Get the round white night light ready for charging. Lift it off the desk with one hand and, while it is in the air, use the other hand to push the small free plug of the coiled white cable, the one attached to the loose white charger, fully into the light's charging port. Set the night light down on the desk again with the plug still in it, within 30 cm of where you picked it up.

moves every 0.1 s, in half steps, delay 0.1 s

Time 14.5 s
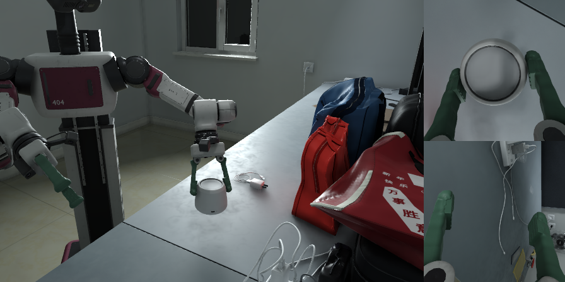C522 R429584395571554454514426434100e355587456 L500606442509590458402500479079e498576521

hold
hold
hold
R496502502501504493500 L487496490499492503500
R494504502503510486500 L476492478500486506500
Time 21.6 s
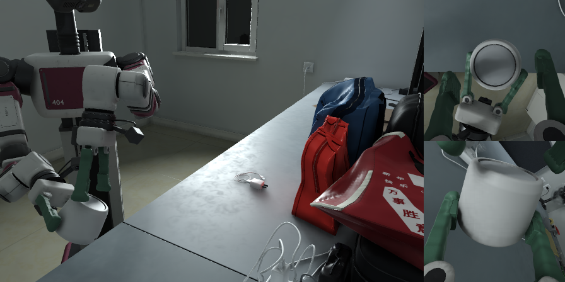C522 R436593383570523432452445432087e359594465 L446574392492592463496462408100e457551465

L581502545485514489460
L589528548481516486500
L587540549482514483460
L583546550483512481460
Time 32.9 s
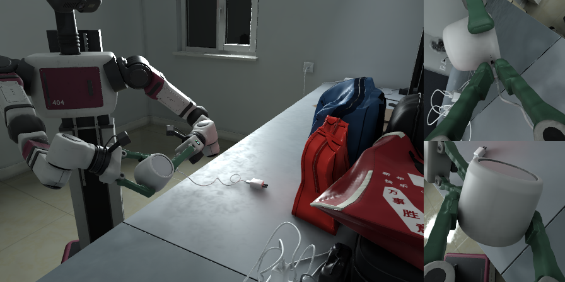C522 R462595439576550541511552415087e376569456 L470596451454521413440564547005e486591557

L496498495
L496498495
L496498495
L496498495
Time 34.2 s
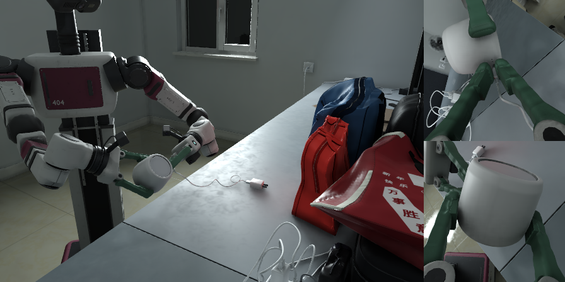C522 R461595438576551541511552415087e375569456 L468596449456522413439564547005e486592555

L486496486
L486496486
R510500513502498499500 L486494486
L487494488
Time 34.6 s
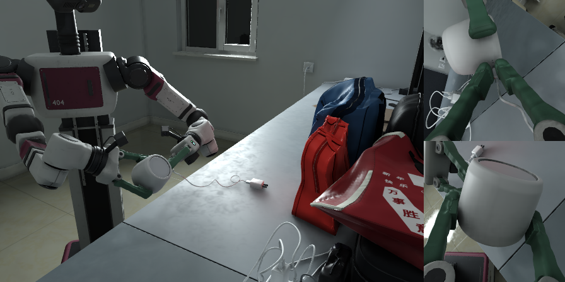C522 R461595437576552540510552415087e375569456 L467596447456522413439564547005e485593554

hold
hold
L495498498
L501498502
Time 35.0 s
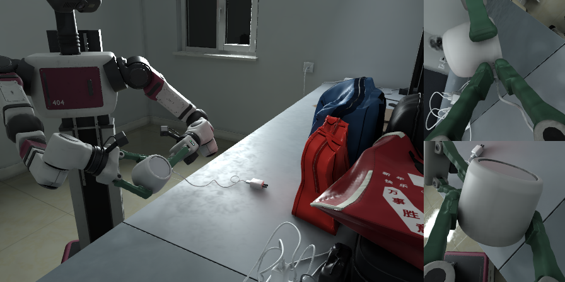C522 R461595437576552540510552415087e375569456 L467596447456522413439564547005e485593554

L504500505
L505500507
L505502507
L502502506
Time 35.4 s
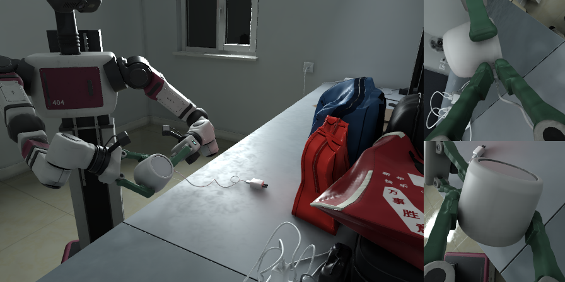C522 R462595439576551541511552415087e376569456 L468596449455521413439564547005e486592555

R498498501 L502502504
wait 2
L500500500500500500524
L499500498
hold
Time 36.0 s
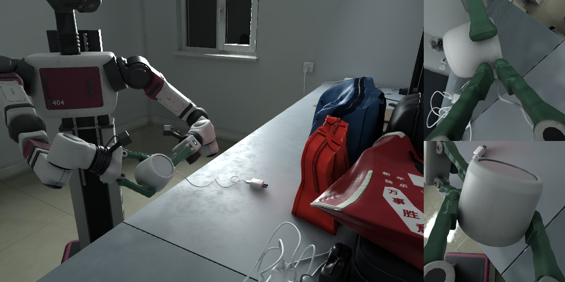C522 R462595439576551541511552415087e376569456 L468596449455521413439564547005e485592555

hold
hold
L499498503
L504492516
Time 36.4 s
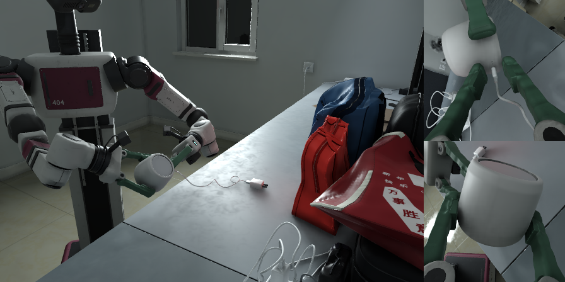C522 R462595439576551541511552416087e376569456 L468596449455521413439564547030e485592555

L509486533
L514480544
L516476550500500500540
L515474537508500503540
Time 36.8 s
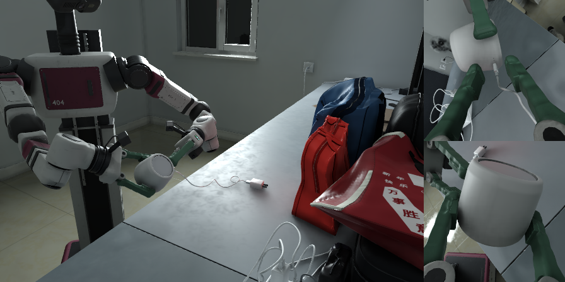C522 R462595439576551542511552416087e376569456 L471592458455522413440564548030e490581565

L512472519516498508540
R502498495494500496500 L508474494522498512540
R505494491487496490500 L506476478527498513540
R506492489483494485500 L508476471529498514540
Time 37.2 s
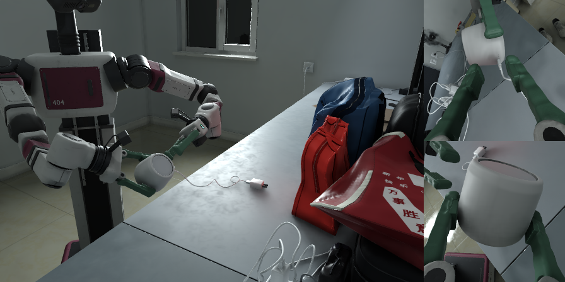C522 R462594439576550540513549414087e376569456 L473587459454530417435552555038e498566564

R507490486478494483500 L505476470532496515540
R507490486477494481500 L506476472532496515540
R509488485477494481500 L506476472532498515540
R509490485478494483500 L506476472532498515500
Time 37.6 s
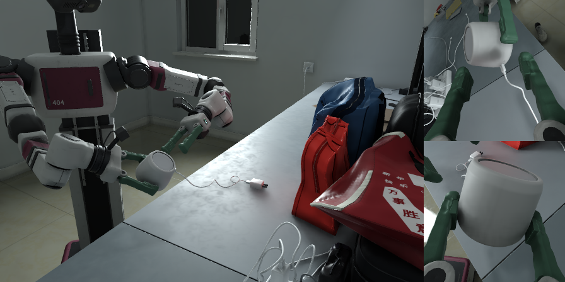C522 R464592436581546536523532408087e376569456 L475582452451544425429530564073e503563552

R508492488479494485500 L506476472531496513500
R505492491484494487500 L506476474531496513500
R503494492490496491500 L506476474532496515500
R500496496494498496500 L504474472532496515500
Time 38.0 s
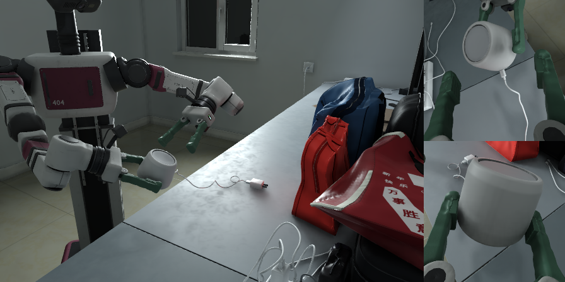C522 R466591433584542534530516406087e377567456 L476576445446557437425503566100e503566535

R500498500497500499500 L504474472531498513500
L504476472531498513500
L504476472531496513500
R498500501 L501480476529498512500
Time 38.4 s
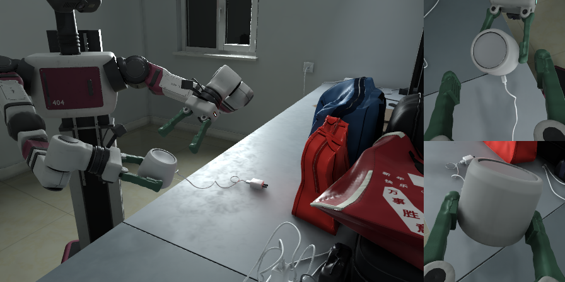C522 R466590433584542533530514406087e376567456 L478570439441564451425479563100e501566516

L495488478524498512500
L487508484516498507500
L483524490
L488518498
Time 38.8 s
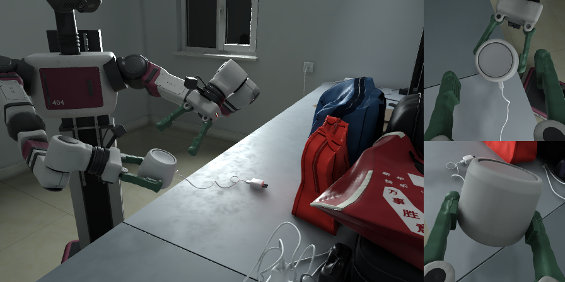C522 R466591433584542533530514406087e376567456 L475571435437566459426467559100e497567507

L496504502500500500500
hold
hold
L490516496
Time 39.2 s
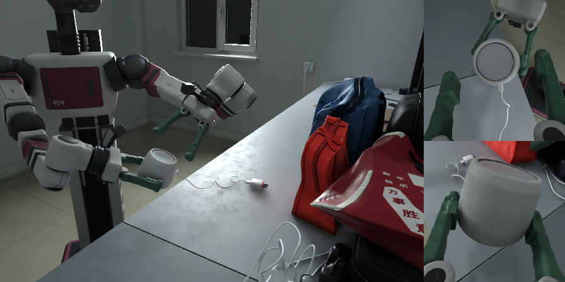C522 R466591433584542533530514406087e376567456 L475572435437566459426466558100e497567507

L480530493
L477536492
L477536490
L477532492
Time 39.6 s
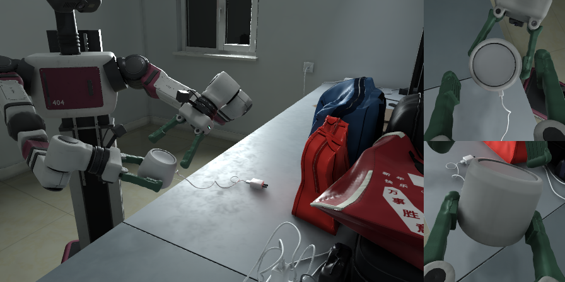C522 R466591433584542533530514406087e376567456 L471579433437566459426466558100e495573506

L481526495
L490514497
hold
hold
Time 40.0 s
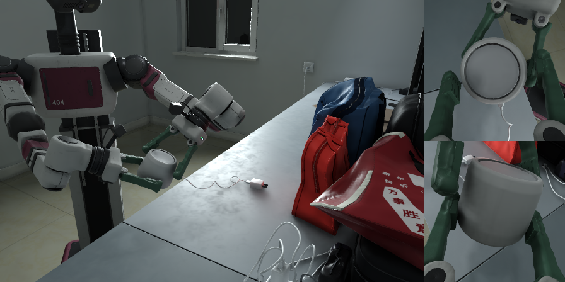C522 R466591433584542533530514406087e376567456 L468583432437566459426467559100e493575506

L498500501500500500460
L498500501500500500460
L498500501500500500460
hold
L500498500500500500460
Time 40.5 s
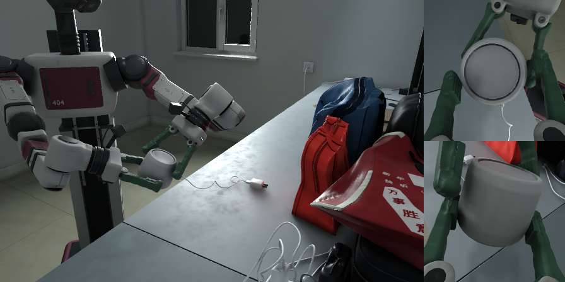C522 R466591433584542533530514406087e376567456 L468583432437566459426467558089e493575506

L500498500500500500460
L500500500500500500460
L500500500500500500490
L501500502500500500490
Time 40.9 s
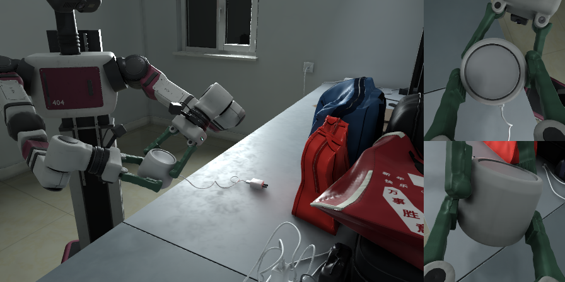C522 R466591433584542533530514406087e376567456 L468583432437566459426466558079e493575506

L501498502500500500490
hold
L498500501
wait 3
R500498500500500500513
hold
hold
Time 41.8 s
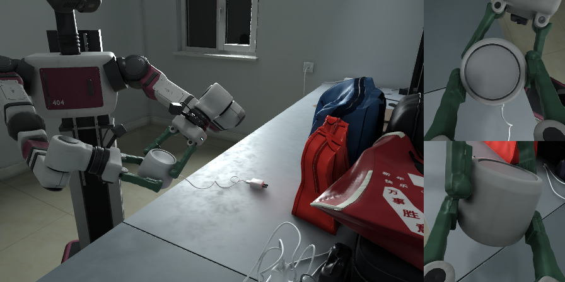C522 R466591433584542533530514406087e376567456 L468583432437566459426466558079e493575506

hold
hold
L500498500
hold
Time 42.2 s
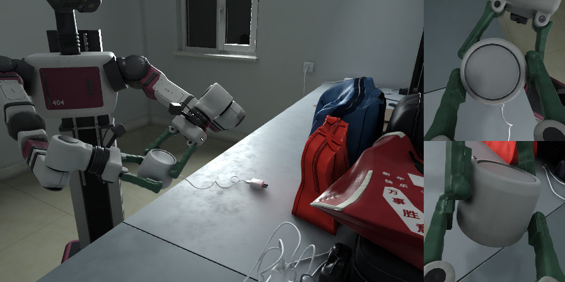C522 R466590433584542533530514406100e376567456 L468583432437566459426466558079e493575506

hold
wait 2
R490496497
R475488491
R457480485
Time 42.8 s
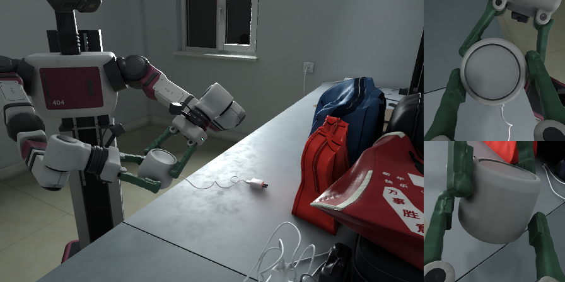C522 R464589432584542533530514406100e375569455 L468583432437566459426466558079e493575506

R444472480
R442472480 L502502504501498497500
R449476482 L507510512502492495500
R467484488 L515522520503486490500
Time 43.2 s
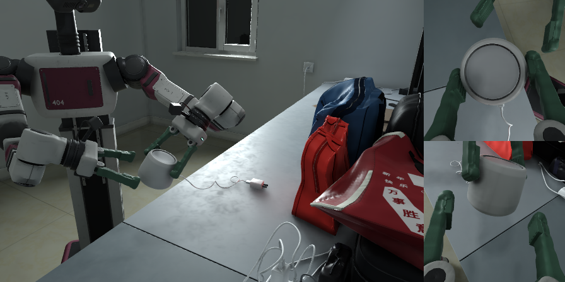C522 R452584427585542533530514406100e367574453 L468584433440568458424467556079e494576508

R486492497 L522530528505480485500
L527536534506476482500
L530540537506472482500
L530542537505472481500
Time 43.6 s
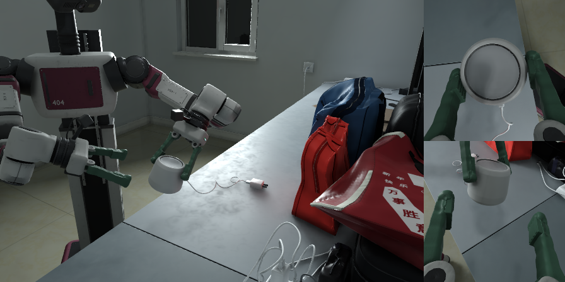C522 R450583427584542533530514406100e366574452 L474593440457576451411476540079e498576521

R500498500 L531542539505472481500
L531540539505472481500
L531540539507472480500
L529540538508472482500
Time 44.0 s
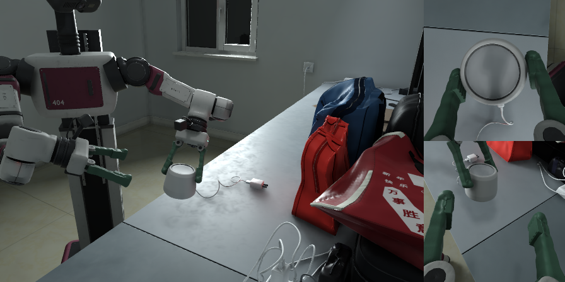C522 R450583427584542533530514406100e366574452 L481602449481583447402489518079e500574534

L527538534506474482500
L522538528505480485500
L515540520503486490500
L507538512502492495500
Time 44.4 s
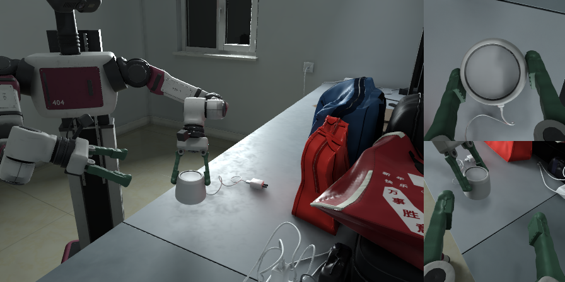C522 R450583427584542533530514406100e366574452 L486611455499586448400500502079e500575541

L502536504
L500528500
L500512500
hold
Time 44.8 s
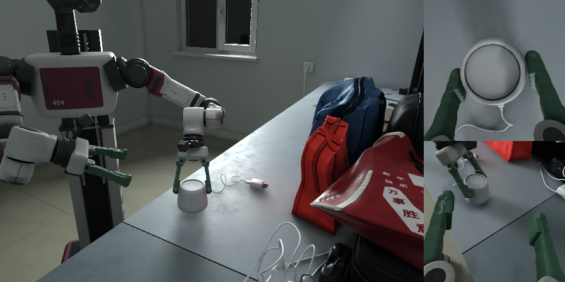C522 R450583427584542533530514406100e366574452 L486617455500586449400501501079e498579541

hold
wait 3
L500496500
hold
hold
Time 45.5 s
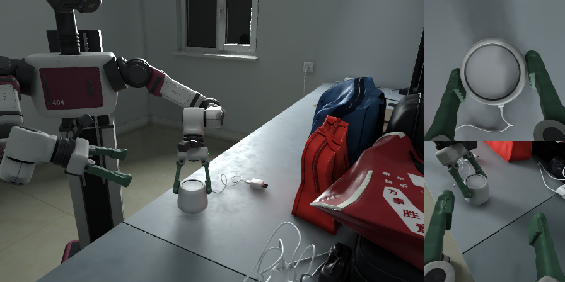C522 R450583427584542533530514406100e366574452 L486617455500586449400501501079e498579541

hold
L498508501
L498514501
L501516502
L501514502499500498500
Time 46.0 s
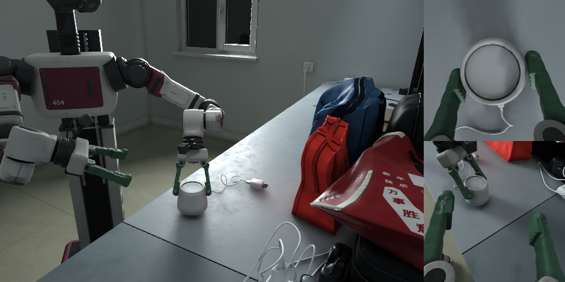C522 R450583427584542533530514406100e366574452 L486619456500586449400501501079e497580542

L500508500
hold
hold
hold
L500502500500500500521
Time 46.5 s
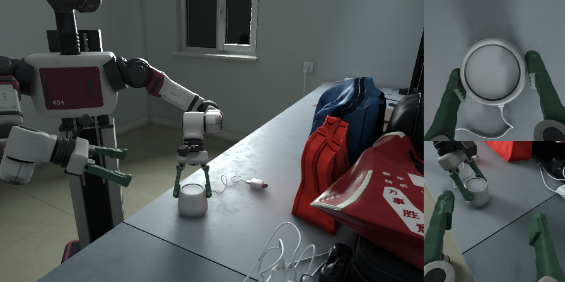C522 R450583427584542533530514406100e366574452 L486620456500586449400501501079e496581542

hold
hold
hold
hold
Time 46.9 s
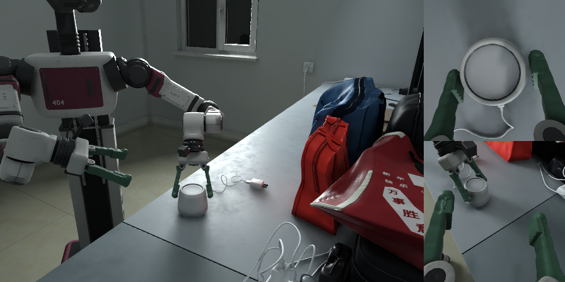C522 R450583427584542533530514406100e366574452 L486621456500586449400501501099e496581542

hold
L499490503
L499478509
L500464515
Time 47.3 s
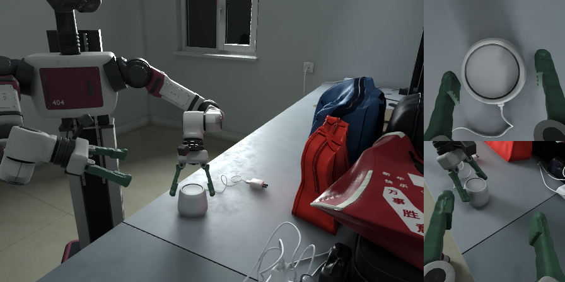C522 R450583427584542533530514406100e366574452 L486618456500586449400501501100e497579543

L498450522
L500440526
L501436528
L500440526
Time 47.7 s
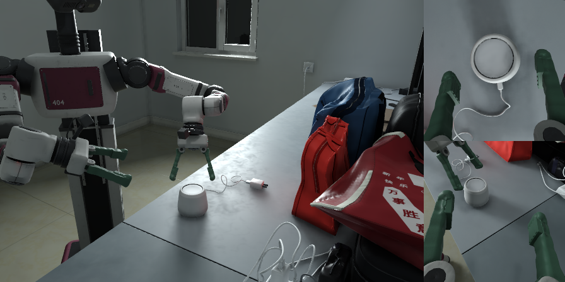C522 R450583427584542533530514406100e366574452 L486606462501586449400501501100e504562547

L500450522
L499468513
L499486507
hold
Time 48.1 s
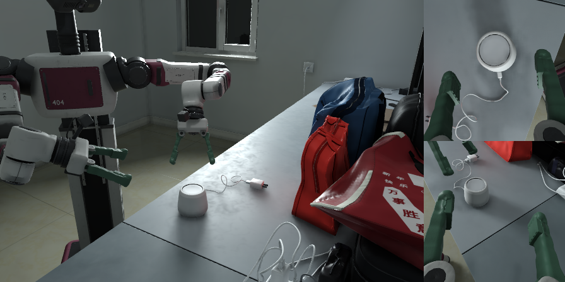C522 R450583427584542533530514406100e366574452 L486598465501586449400501501100e506546549

hold
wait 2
L500500500
L500502500
hold
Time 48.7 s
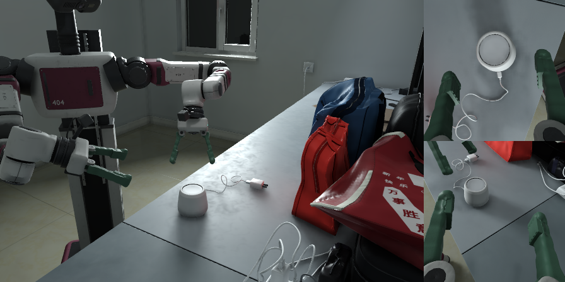C522 R450583427584542533530514406100e366574452 L486598465500586449400501501100e506546549

hold
hold
hold
hold
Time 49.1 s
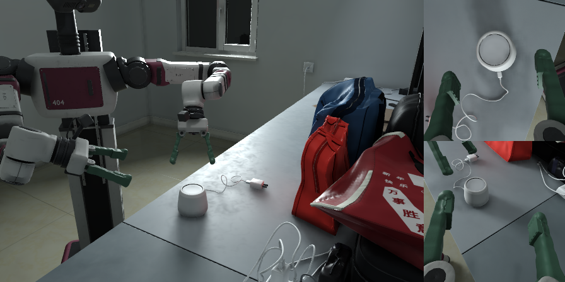C522 R450583427584542533530514406100e366574452 L486598465500586449400501501100e506546549

hold
hold
hold
hold
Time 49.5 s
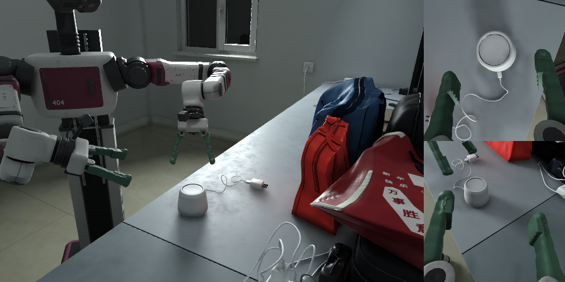C522 R450583427584542533530514406100e366574452 L486598465500586449400501501100e506546549

done
